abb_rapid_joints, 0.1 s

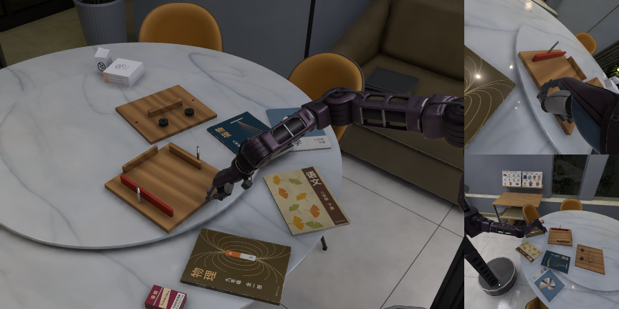R joints 67 56 -81 73 52 -61 64, 574 -393 59, -8 6 -99, 80 -59 -10, 0, tips 28 65 80, 24 93 102, 4 34 54, -8 31 49, -19 31 46. Torso joints 658. Base. Camera 875 532 1020, -25 -73 -63, -95 31 2
MoveAbsJ [67.0,55.8,-80.6,72.8,52.0,-60.5,64.1], vmax, fine, tool0;
g_MoveTo 0.0;
Set_thumb [27.7,65.5,79.7];
Set_index [23.6,92.6,102.3];
Set_middle [4.5,33.6,54.0];
Set_ring [-8.3,31.4,49.3];
Set_little [-18.5,31.4,46.0];
Set_torso [658.0];
Set_base [0.0,0.0,0.0];

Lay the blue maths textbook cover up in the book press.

MoveAbsJ [69.6,47.8,-82.3,65.0,53.0,-59.0,60.4], vmax, fine, tool0;
Set_thumb [27.7,66.1,79.8];
Set_index [23.2,92.2,102.5];
Set_middle [4.5,33.7,54.0];
Set_ring [-8.5,31.8,49.7];
Set_little [-18.4,31.4,45.9];
